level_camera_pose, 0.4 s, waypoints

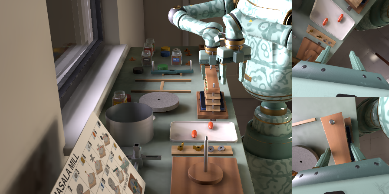R 274 642 1682, 2 100 10, 100 -1 -10, 62. L 292 524 1336, 0 100 0, 95 0 30, 61. Base. Camera 774, -2 40 92, 100 4 0
R568661671502600510600499490062 L573631584500600500595500530061 B500500500

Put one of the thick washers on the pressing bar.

R568648673503599510600498490062 L571633581500600500590500544032 B500501501
